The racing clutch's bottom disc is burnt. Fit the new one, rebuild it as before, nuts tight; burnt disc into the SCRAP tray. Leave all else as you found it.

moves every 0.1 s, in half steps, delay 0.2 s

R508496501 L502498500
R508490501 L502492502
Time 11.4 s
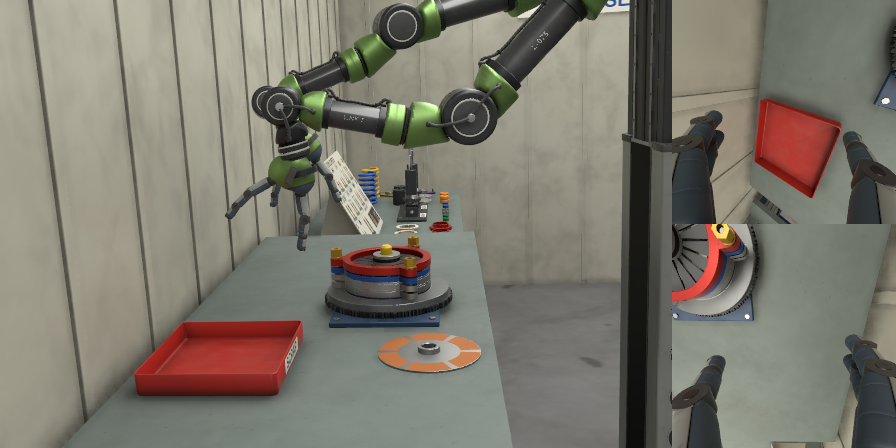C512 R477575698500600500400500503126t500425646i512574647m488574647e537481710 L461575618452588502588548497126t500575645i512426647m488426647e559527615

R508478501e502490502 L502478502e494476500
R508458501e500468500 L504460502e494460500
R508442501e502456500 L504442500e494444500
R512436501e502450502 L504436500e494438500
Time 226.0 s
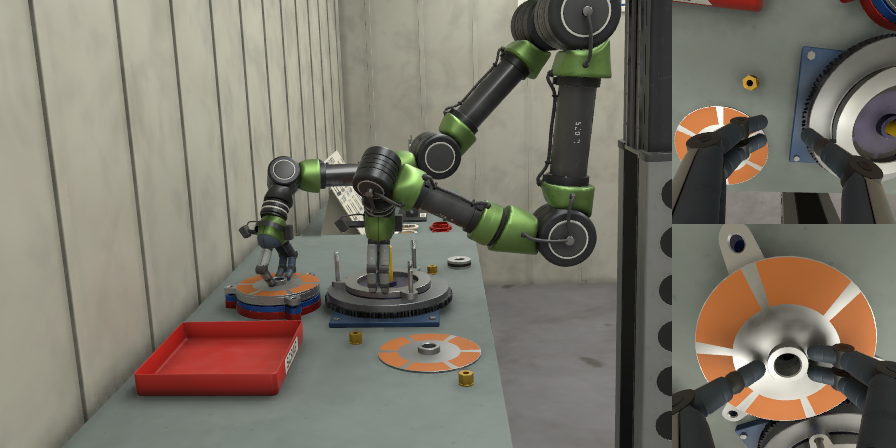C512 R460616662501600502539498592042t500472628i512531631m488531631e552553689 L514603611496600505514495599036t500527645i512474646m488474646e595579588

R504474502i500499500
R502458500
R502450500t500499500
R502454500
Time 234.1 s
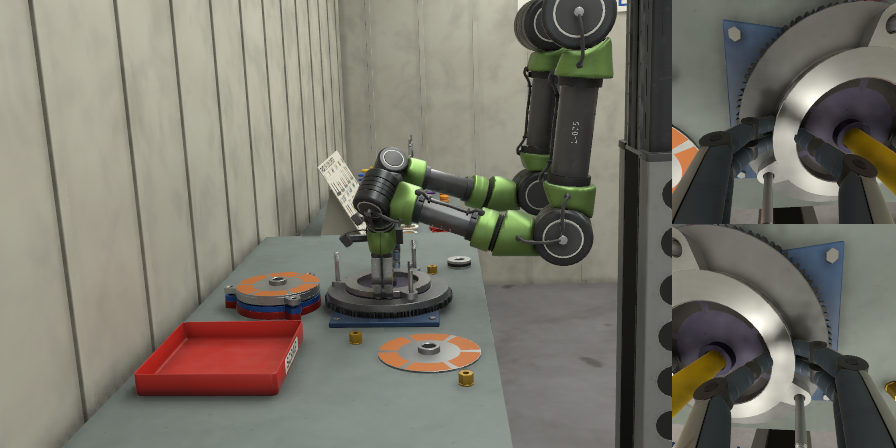C512 R523614674498600490514510598017t500482644i512516646m488515646e611579697 L517615635501600509514491599017t500518643i512485645m488485645e595579589

hold
Rm500473487 L502502500
L502500500
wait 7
R502498502 L502490500
R502486502502500500500 L502480500498500500500
R502472500506500500500 L502464502494500500500
R502456500510500499500 L502448504490500503500
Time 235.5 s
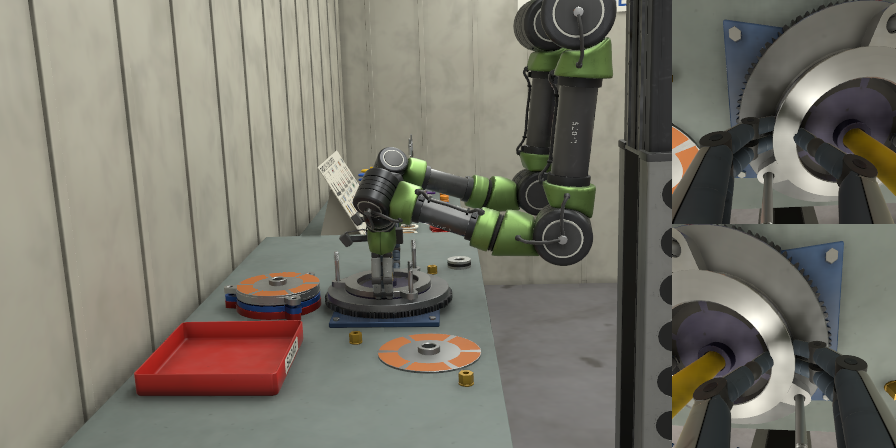C512 R523614674498600491514509599016t500482644i512515646m488515646e611579697 L517615635501600509514491599017t500518643i512485645m488485645e595579589

R504442498514500499500 L502436504486500503500
R504436496516500499500 L504432506484500503500
R502430496514500499500t500532482i500472485m500472485 L502424504486500503500
R502428496512500499500 L502424504490500501500
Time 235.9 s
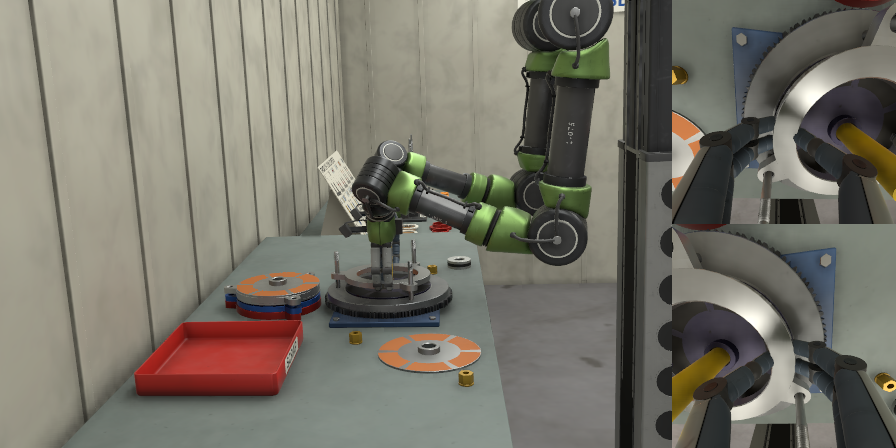C512 R523610674499600495515505599016t500482644i512515646m488515646e609579697 L517609635500600504514496599017t500518643i512485645m488485645e594579590

R504426498 L504422504
R504428498t500531484i500470485m500471485 L504428502
R504434500502498500500 L504440502
R502444500 L500450502500500500500
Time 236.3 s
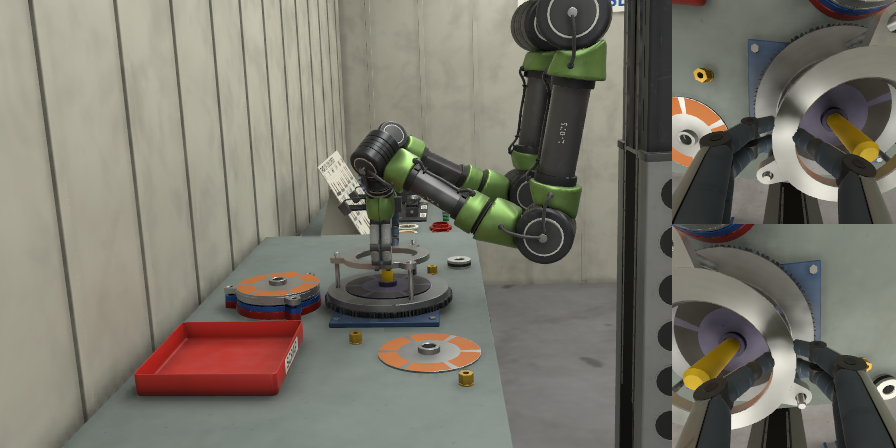C512 R523600674500600502515498599016t500483643i512516647m488516647e605578696 L517598635500600497514503599016t500517643i512484646m488484646e589578592

R500450500 L498456502
R494456500 L488460503
R468468503 L460472507
R436480507t500530484i500469483m500470484 L429482510
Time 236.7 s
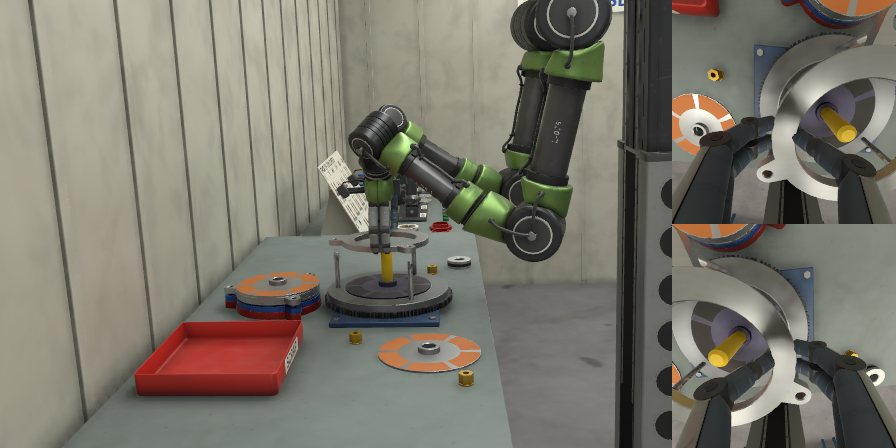C512 R523591674500600503514497599016t500483644i512516647m488516647e600578696 L517590635500600497514503599016t500517643i512484646m488484646e585578594

R403490514 L397492516
R379494518 L373494518
R365494519 L361494521
R359492519 L357492521t500472485m500526487
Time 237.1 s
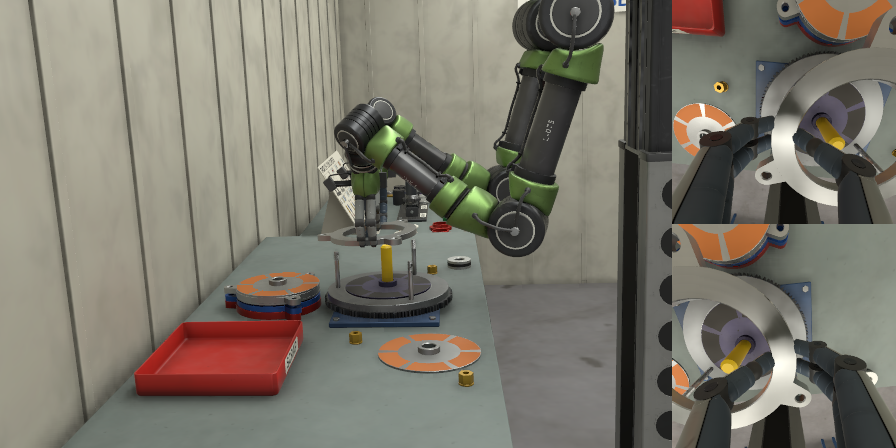C512 R515587675500600503515497599016t500483644i512516647m488516647e591576695 L508587637500600497514503599016t500517643i512484646m488484646e576575597

R357492521 L357492521
R357492521 L357492521
R355494521 L357496521
R361504519 L363506521
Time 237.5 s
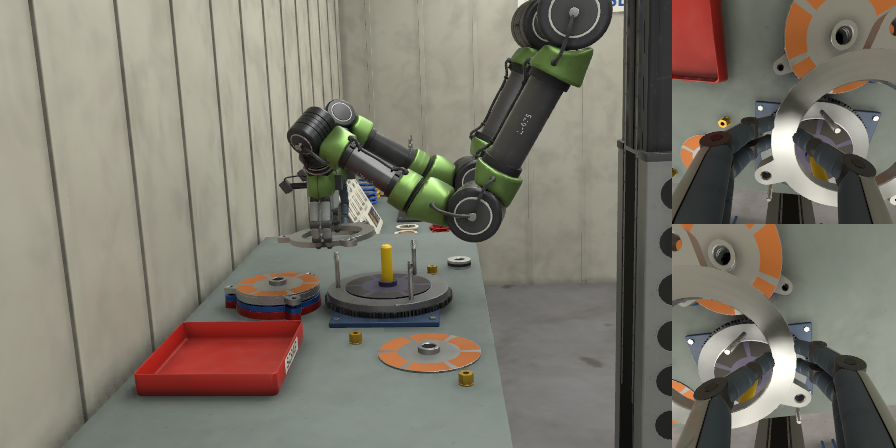C512 R492588678501600503515497599016t500483644i512516647m488516647e573568696 L485587640500600496515503599016t500517643i512484646m488484646e558568601

R385536515t500530485 L391540517
R417572511 L425574510
R454592506 L460592505
R480592502 L486592503
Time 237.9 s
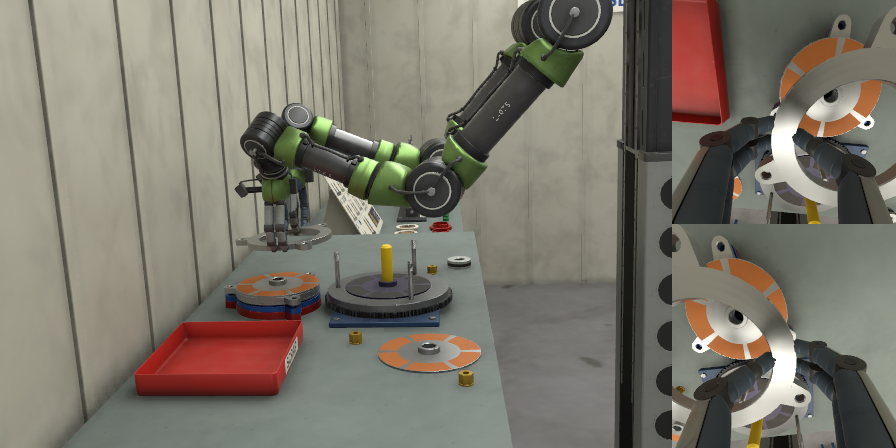C512 R470590682501600503515497599016t500483644i512516647m488516647e556557697 L463590643500600497514503599016t500517643i512484646m488484646e541556605

R496576500 L498572500
R502556500498500502500 L504554500502500502500
R504540502494500502500 L504536498506500502500
R504528502492500503500 L504526498508500499500
